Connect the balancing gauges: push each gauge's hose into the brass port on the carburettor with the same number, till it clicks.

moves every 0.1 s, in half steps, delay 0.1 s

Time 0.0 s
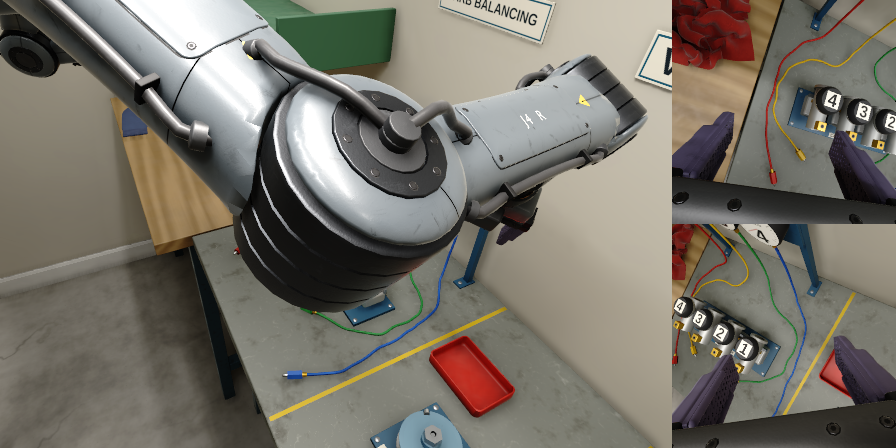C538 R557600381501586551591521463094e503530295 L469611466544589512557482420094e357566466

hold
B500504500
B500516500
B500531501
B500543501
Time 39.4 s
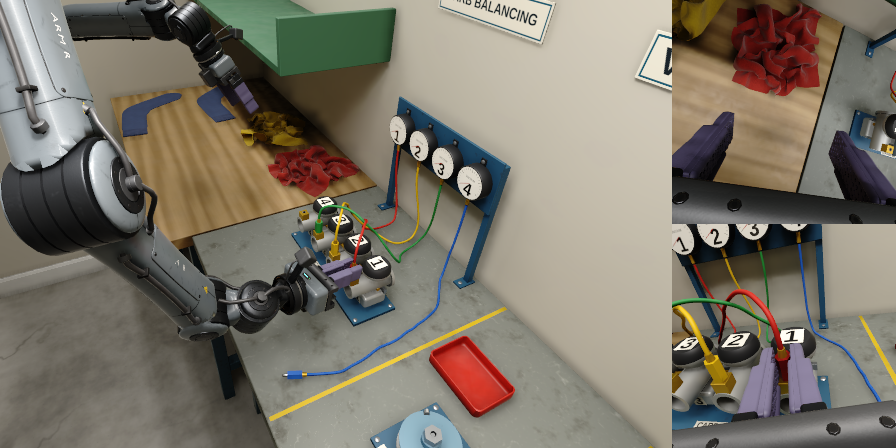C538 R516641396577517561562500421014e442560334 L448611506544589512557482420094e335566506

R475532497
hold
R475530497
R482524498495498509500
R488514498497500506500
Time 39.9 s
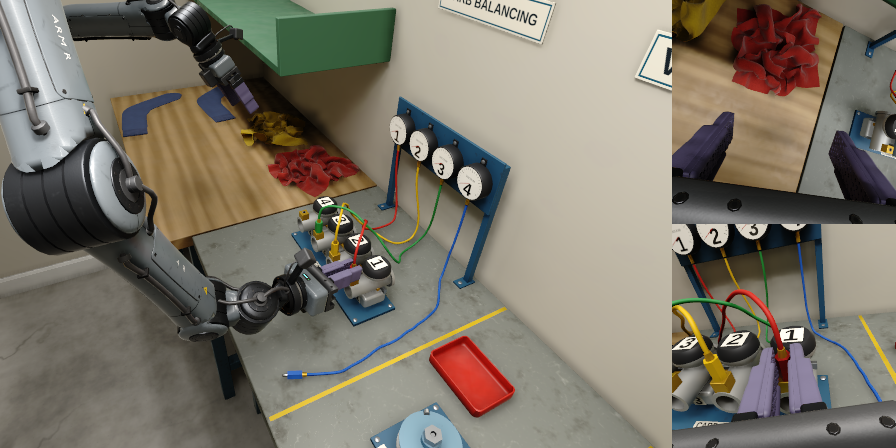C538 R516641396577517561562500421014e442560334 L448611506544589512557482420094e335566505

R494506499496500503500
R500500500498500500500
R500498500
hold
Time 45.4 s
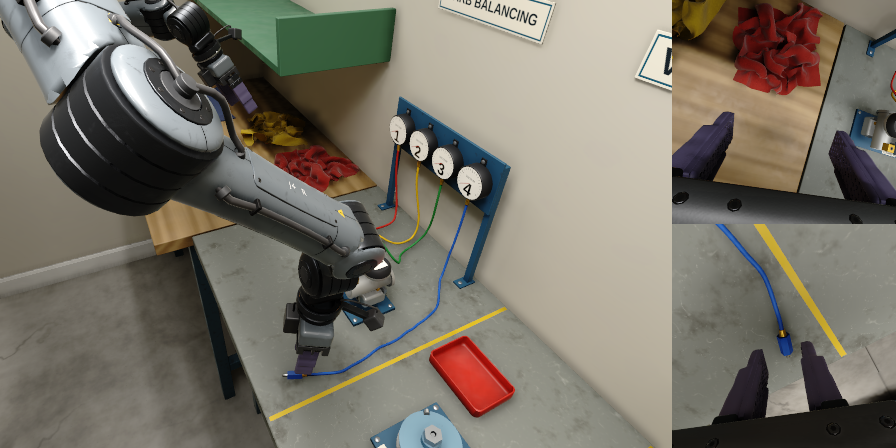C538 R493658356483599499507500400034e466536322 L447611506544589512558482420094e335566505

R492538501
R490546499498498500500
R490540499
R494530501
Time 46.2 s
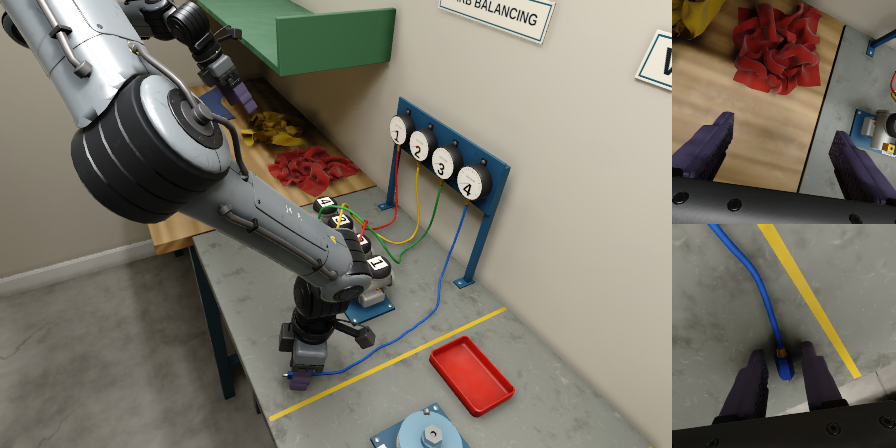C538 R491670356483598498508499400034e465544329 L447611506544589512558482420094e335566505

hold
R500502500500500500466
hold
hold
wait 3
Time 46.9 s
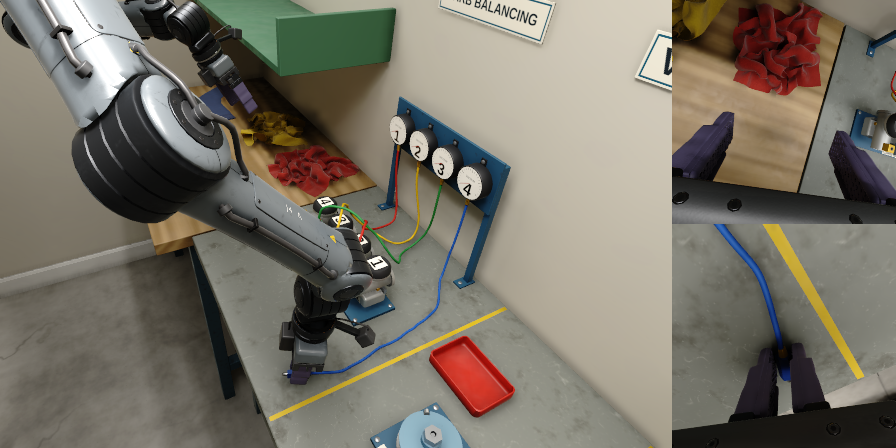C538 R491670356482598499508500400014e465544329 L447611506544589512558482420094e335566505

hold
hold
R500490498500500498500
R502476500501498494500
R504454503504498487500
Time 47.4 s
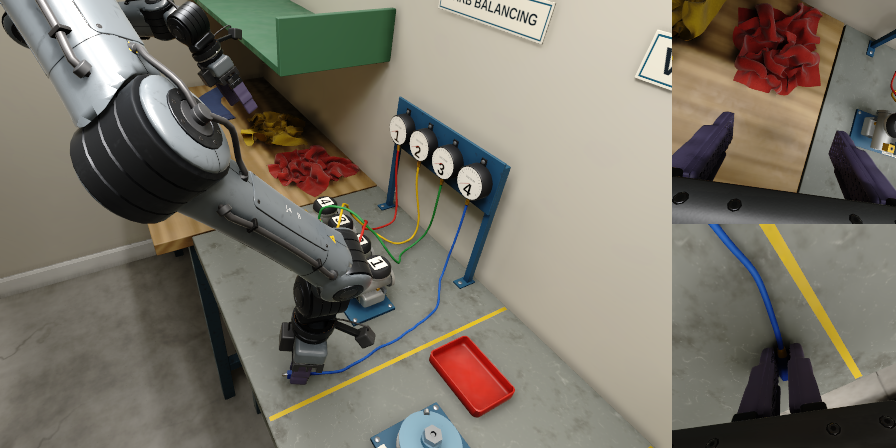C538 R491668356484599498508500400014e465541326 L447611506544589512558482420094e335566505

R503436510506496481500
R506420513507494475500
R507410521510494470500
R504408528512492468500
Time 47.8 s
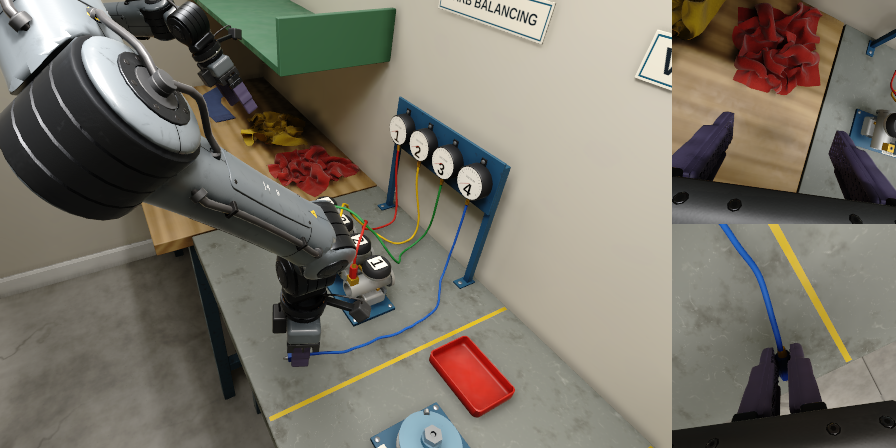C538 R492653359500600502512502401014e463526312 L447611506544589512557482420094e335566505

R501408536512492466500
R502412546512494466500
R503416552510492466500
R500422561509492464500
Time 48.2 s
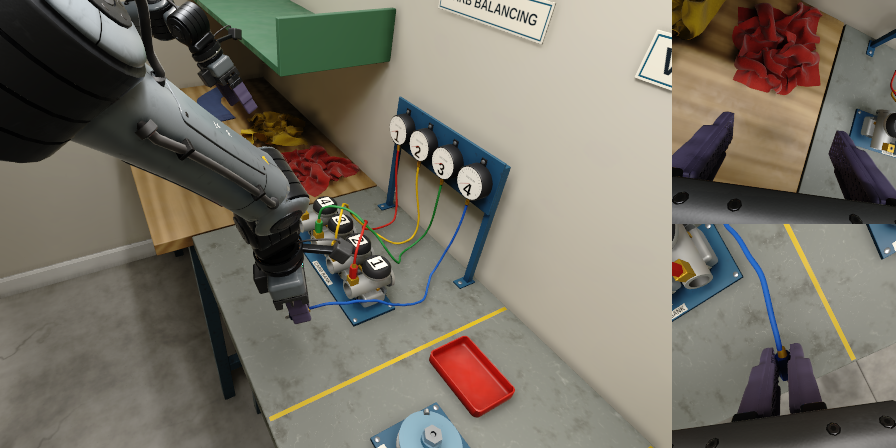C538 R493633367525596511519506402014e462511304 L447611506544589512557482420094e335566505

R499428569511492464500
R498436577512492466500
R499440583512492466500
R495450587511492464500
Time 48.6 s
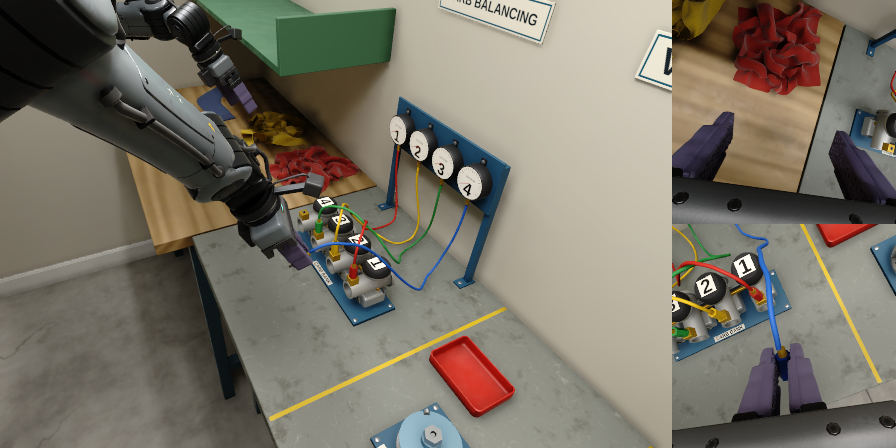C538 R492617383548585521527508404014e460513303 L447611506544589512558482420094e335566505

R494460590509492464500
R494472594509494464500
R495480598511494464500
R495492598509492462500
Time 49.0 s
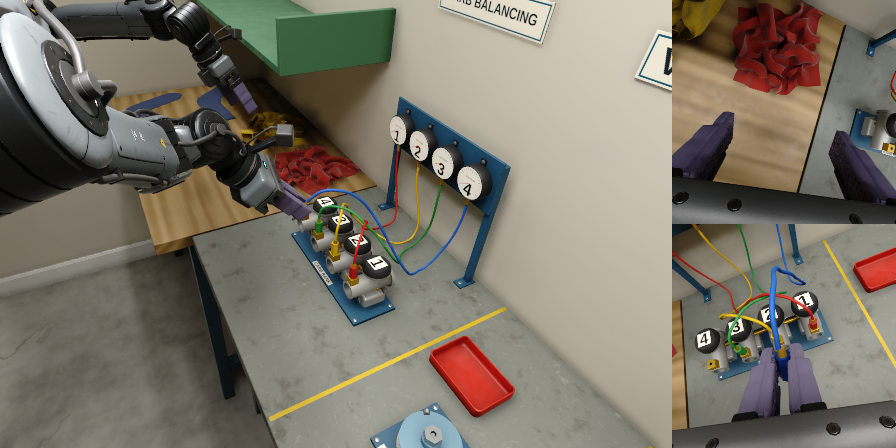C538 R491608403566568530534508406014e450538312 L447611506544589512558482420094e335566505

R495502598509492462500
R492514596511492464500e461588584
R494526592510492466500
R495538585510492466500
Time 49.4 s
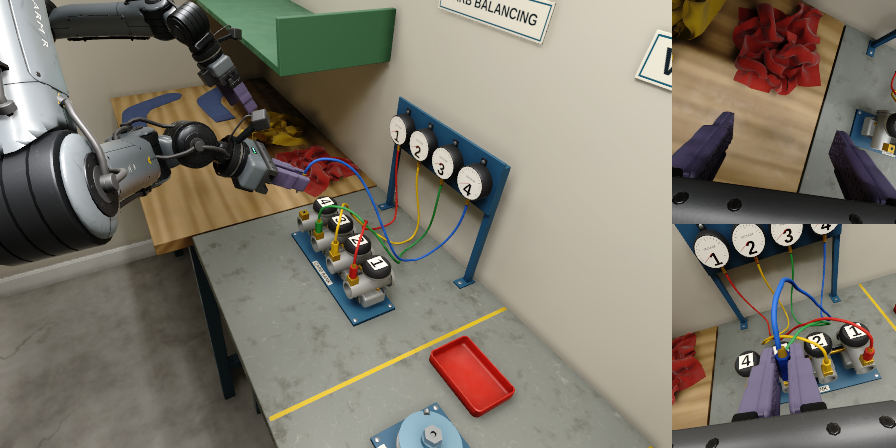C538 R489610424580545539541505409014e440558330 L447611506544589512558482420094e335566505

R494550575510494468500
R496564563509494473500
R499574553507494479500
R501574536504496487500
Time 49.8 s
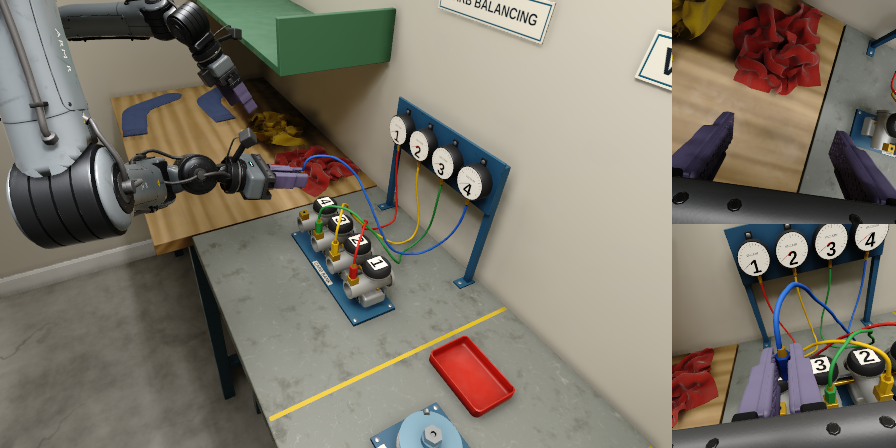C538 R489622440586523545546501411014e433569350 L447611506544589512558482420094e335566505

R501568522501498494500
R502552512
R503534506
R502516500500500500500
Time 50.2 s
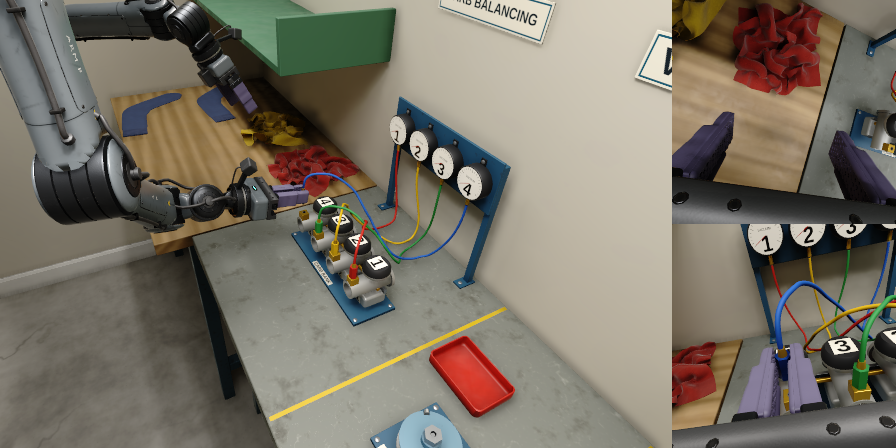C538 R489635445587518547547500412014e429572361 L447611506544589512558482420094e335566505

hold
hold
hold
R500506500
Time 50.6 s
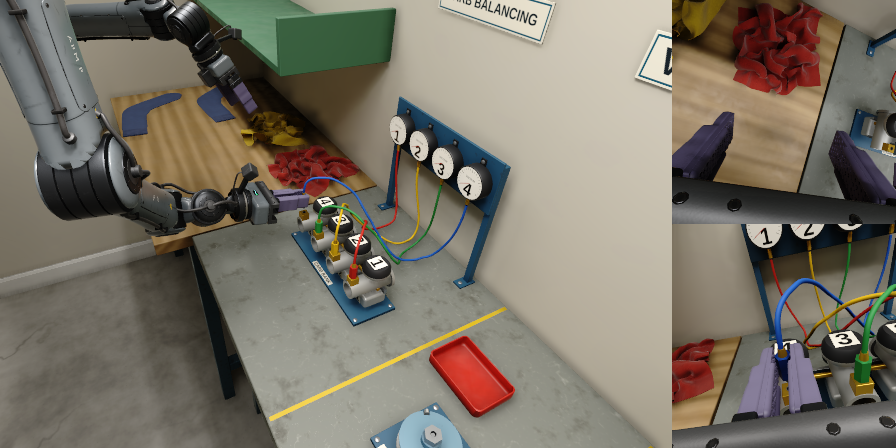C538 R489636445587518547547500412014e429572361 L447611506544589512558482420094e335566505

R500510500
R500510502
R500512500
R500512500
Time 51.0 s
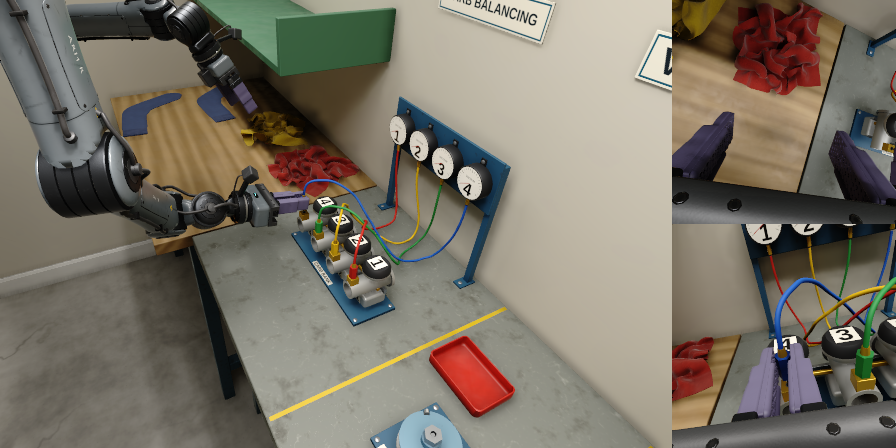C538 R489639445587518546547500412014e428572363 L447611506544589512558482420094e335566505

R500512500
R500512498
R500510498498500500500
R500510498
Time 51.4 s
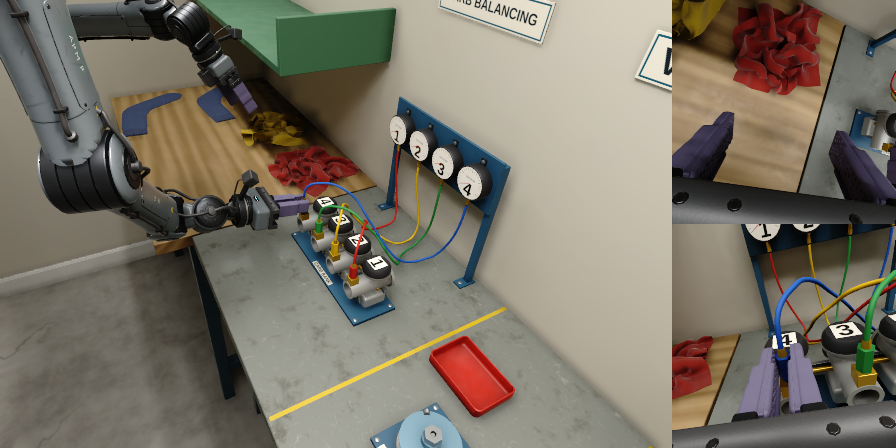C538 R489640445587517547547500412014e427572365 L447611506544589512558482420094e335566505

hold
hold
R496516497497500504500
R491524493495500505500
R489530491493500507500
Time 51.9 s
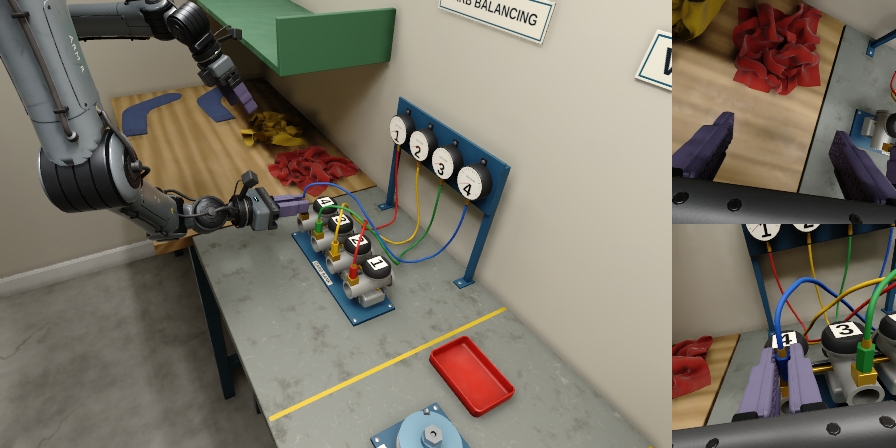C538 R489640445587516547547500412014e427573366 L447611506544589512558482420094e335566505

R484534488491498511500
R484534488
hold
R484528488
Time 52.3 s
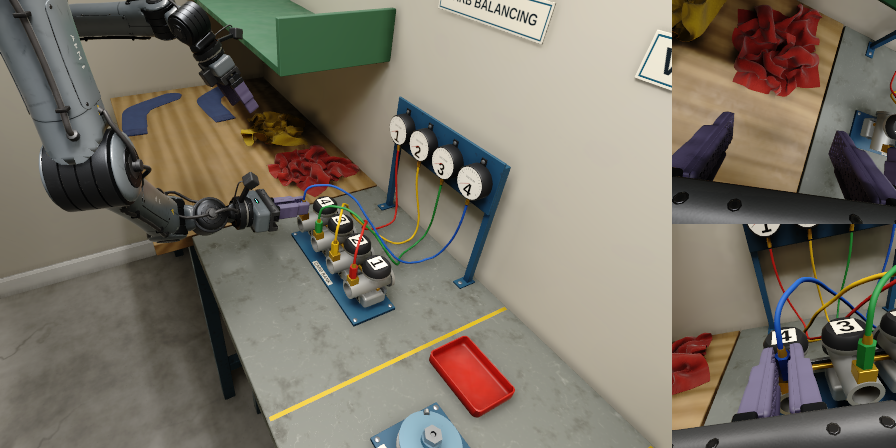C538 R489641445587517547548499412014e427573366 L447611506544589512557482420094e335566505

hold
R484526488
R489520489495502507500
R491512493497502504500
R496504497498500502500
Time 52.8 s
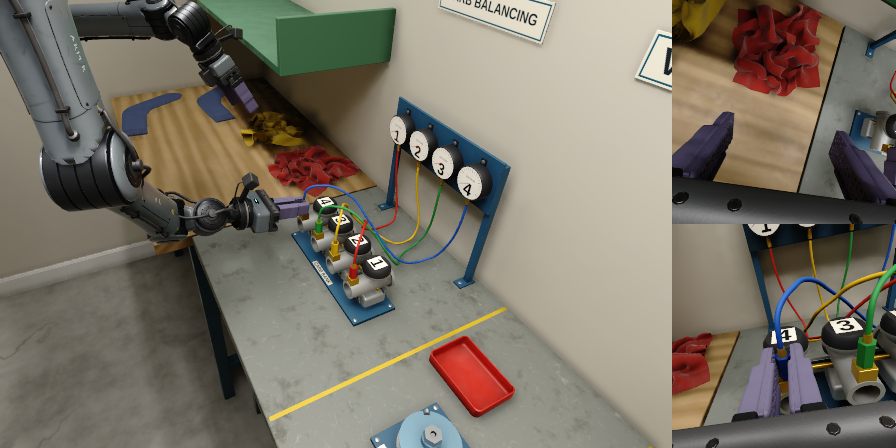C538 R489642445587517547547499412014e427573366 L447611506544589512557482420094e335566505

R500498498500500500500
R500496498
hold
hold
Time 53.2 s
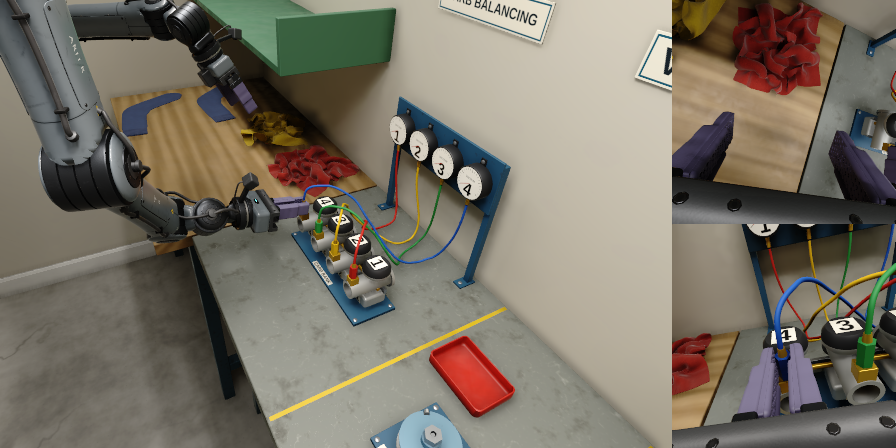C538 R489642445587517547547500412014e427573366 L447611506544589512558482420094e335566505

R500500500
hold
hold
hold
R500500500500500500513
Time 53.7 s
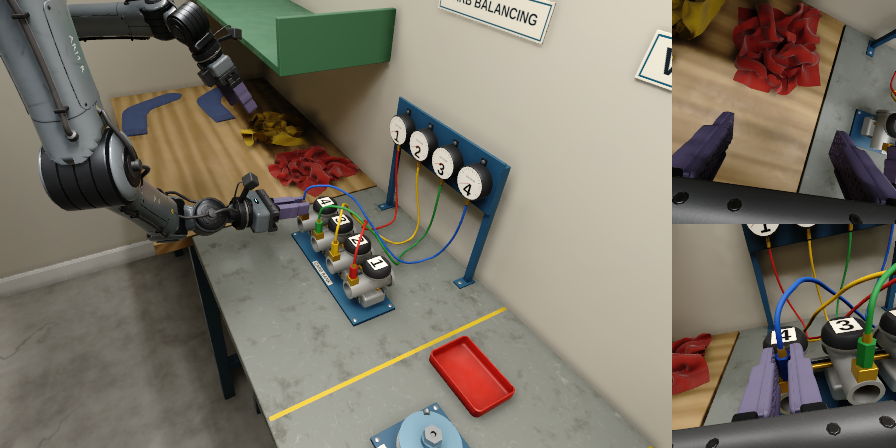C538 R489642445587517546547499412014e427573367 L447611506544589512558482420094e335566505

hold
hold
hold
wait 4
R493498495498500502529
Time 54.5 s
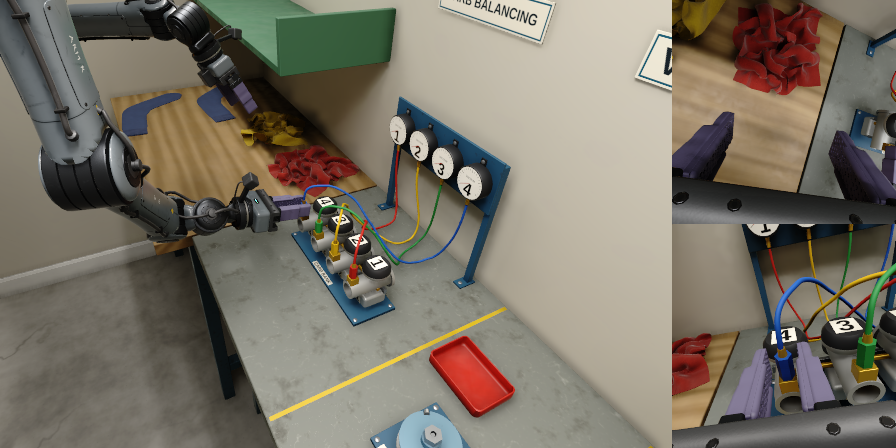C538 R489641445587517547547499412027e427573367 L447611506544589512558482420094e335566505

R483494490497500504500
R472492484495498509500
R463492481494494515500
R457490477489492524500
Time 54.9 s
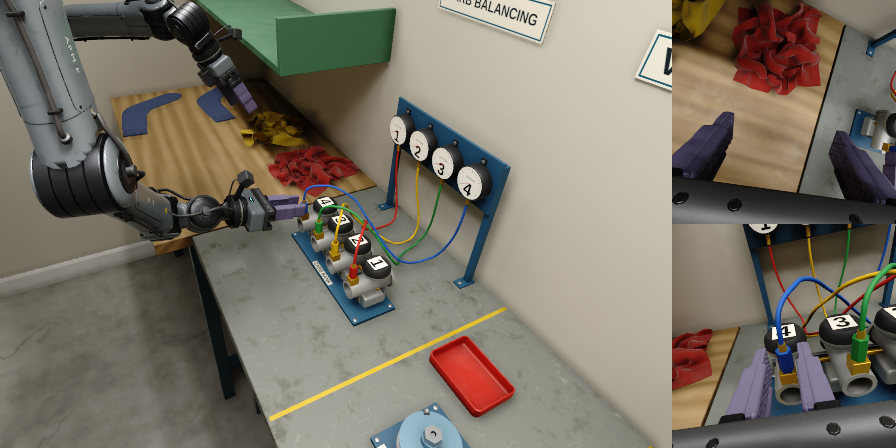C538 R484640443585523547548500412031e428571357 L447611506544589512558482420094e335566505

R453486478486492528500
R453482480486490530500
R455478480486490532500
R459472481486490532500
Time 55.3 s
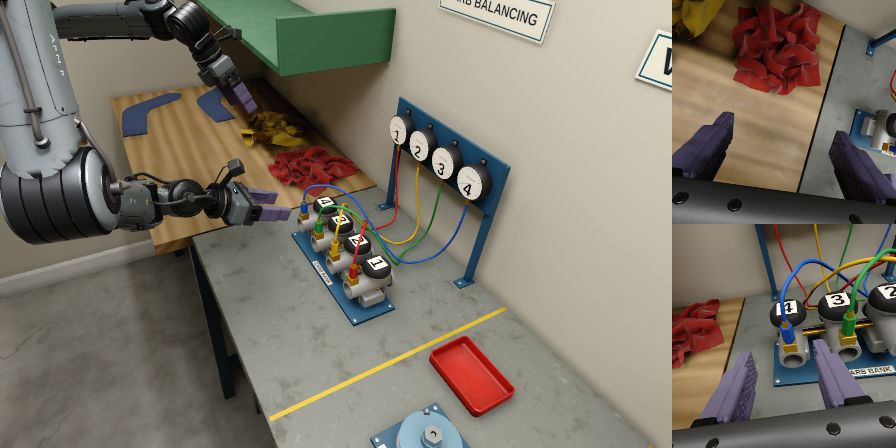C538 R474637438574546549554502416056e432565340 L447611506544589512557482420094e335566505

R461468483486490532500
R468464486486490532500
R472462489486490530500
R479462491487492526500
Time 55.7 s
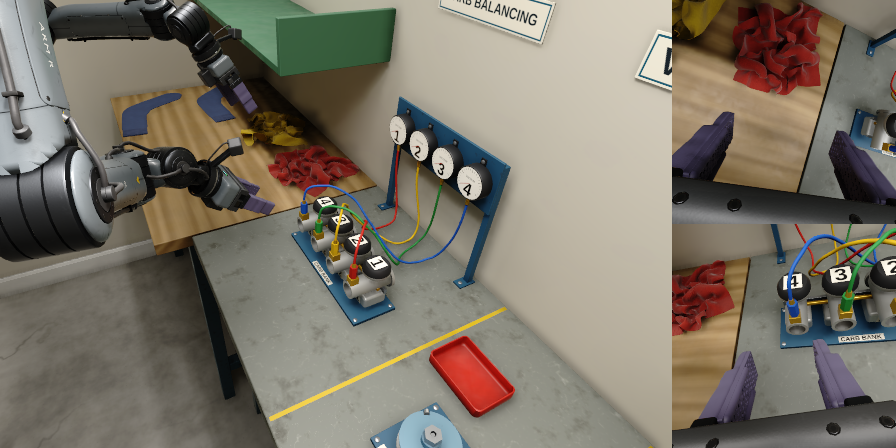C538 R466629434556568547559507420056e438558329 L447611506544589512558482420094e335566505

R485466494489494524500
R492476497492494517500
R496486499495496511500
R498494498
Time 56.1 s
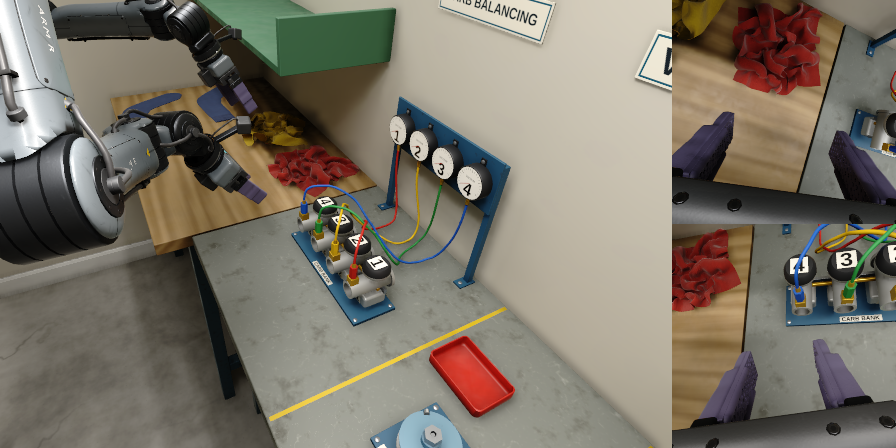C538 R463623433543579544562510422056e443553325 L447611506544589512558482420094e335566505

hold
hold
hold
hold
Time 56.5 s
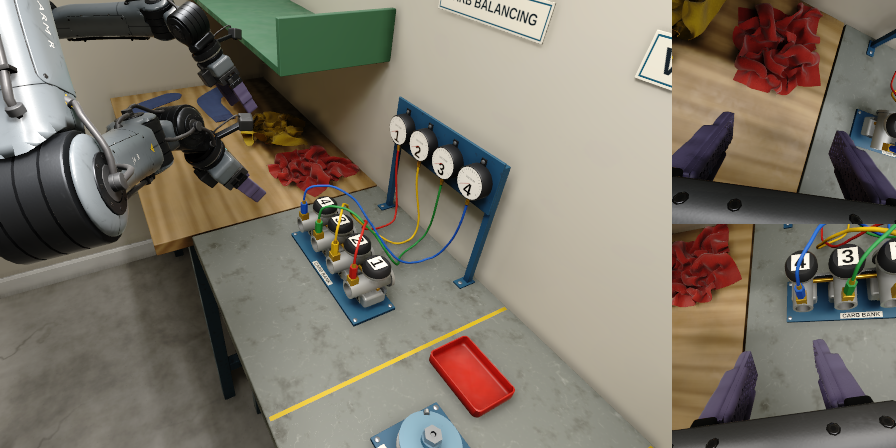C538 R463622433542580544562511422056e444553324 L447611506544589512558482420094e335566505

hold
hold
hold
hold
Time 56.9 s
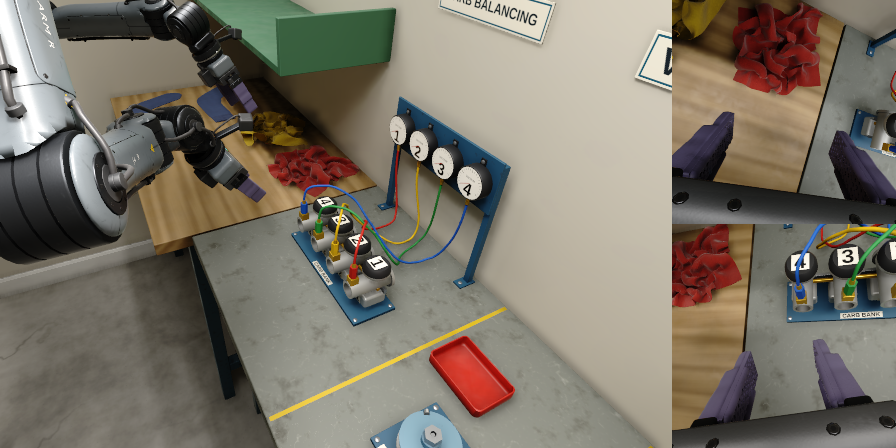C538 R463622433542580544562511422056e444553324 L447611506544589512558482420094e335566505

hold
hold
hold
hold
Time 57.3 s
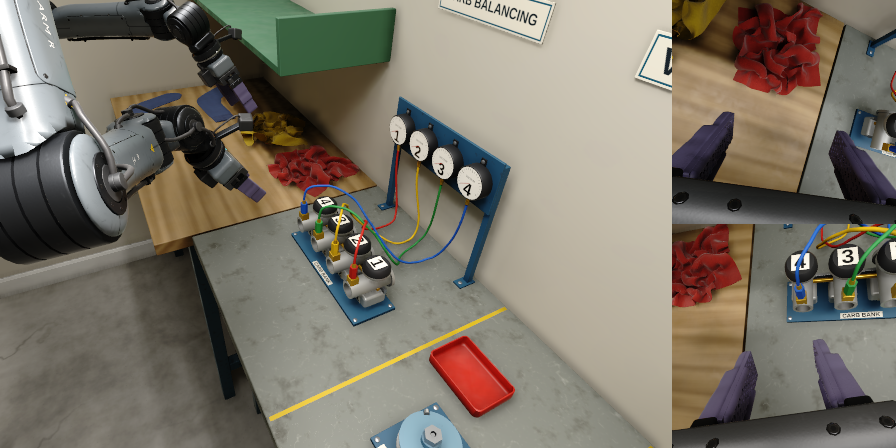C538 R463622433542580544562511422056e444553324 L447611506544589512558482420094e335566505

done
